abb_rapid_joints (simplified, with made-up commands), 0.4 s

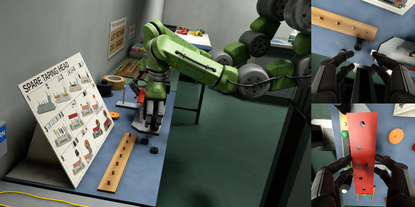R joints -19 19 28 70 113 156 128, 544 -33 106, 0 0 -100, 100 7 0, 50, tips 18 -32 146, 18 34 146, -18 34 146, -18 -32 146. L joints -2 -18 73 52 129 136 -125, 493 186 85, 0 -1 -100, 25 -97 1, 43, tips 18 29 147, 18 -30 147, -18 -29 147, -18 29 147. Torso joints 781. Base. Camera 415 1180 525, 7 -93 -35, -98 -12 13
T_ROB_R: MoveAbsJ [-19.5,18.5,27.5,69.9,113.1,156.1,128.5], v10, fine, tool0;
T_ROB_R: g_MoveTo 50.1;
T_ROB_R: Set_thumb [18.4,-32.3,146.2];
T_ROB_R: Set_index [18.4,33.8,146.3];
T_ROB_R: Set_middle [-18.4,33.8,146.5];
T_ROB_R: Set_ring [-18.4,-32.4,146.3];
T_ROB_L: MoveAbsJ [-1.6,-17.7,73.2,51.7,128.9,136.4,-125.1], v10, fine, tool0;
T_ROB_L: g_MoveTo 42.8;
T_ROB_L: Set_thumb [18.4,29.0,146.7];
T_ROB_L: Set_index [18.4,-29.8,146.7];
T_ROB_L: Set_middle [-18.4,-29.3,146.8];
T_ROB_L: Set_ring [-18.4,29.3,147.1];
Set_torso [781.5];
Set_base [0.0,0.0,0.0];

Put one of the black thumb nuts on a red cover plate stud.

T_ROB_R: MoveAbsJ [-20.8,18.5,27.1,69.0,116.2,152.5,136.9], v40, fine, tool0;
T_ROB_R: g_MoveTo 35.2;
T_ROB_R: Set_thumb [18.4,-15.0,141.5];
T_ROB_R: Set_index [18.4,8.8,139.4];
T_ROB_R: Set_middle [-18.4,7.8,139.5];
T_ROB_R: Set_ring [-18.4,-6.9,139.4];
T_ROB_L: MoveAbsJ [0.6,-18.4,67.5,52.4,135.2,126.8,-113.4], v150, fine, tool0;
T_ROB_L: g_MoveTo 42.5;
T_ROB_L: Set_index [18.4,-29.5,146.7];
T_ROB_L: Set_middle [-18.4,-28.9,146.7];
T_ROB_L: Set_ring [-18.4,29.5,147.0];
Set_base [-0.1,-0.1,0.0];
